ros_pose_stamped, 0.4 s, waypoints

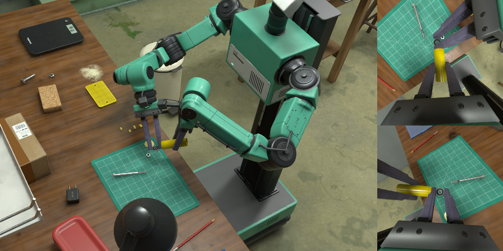R 517 66 78, 11 63 -77, 83 -48 -28, 21. L 462 99 98, 16 -10 -98, -50 -87 0, 25. Camera 990 853 1236, -40 -53 -75, -85 52 9
right_pose: {position: {x: 0.5173, y: 0.0661, z: 0.0781}, orientation: {x: -0.836, y: -0.430, z: -0.206, w: 0.273}}
right_gripper: {position: 0.0208}
left_pose: {position: {x: 0.4619, y: 0.0993, z: 0.0980}, orientation: {x: 0.962, y: -0.257, z: 0.092, w: 0.026}}
left_gripper: {position: 0.0254}

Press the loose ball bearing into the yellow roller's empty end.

right_pose: {position: {x: 0.5163, y: 0.0667, z: 0.0717}, orientation: {x: -0.833, y: -0.377, z: -0.129, w: 0.383}}
right_gripper: {position: 0.0003}
left_pose: {position: {x: 0.4675, y: 0.0961, z: 0.1095}, orientation: {x: 0.965, y: -0.260, z: -0.040, w: -0.008}}
left_gripper: {position: 0.0000}
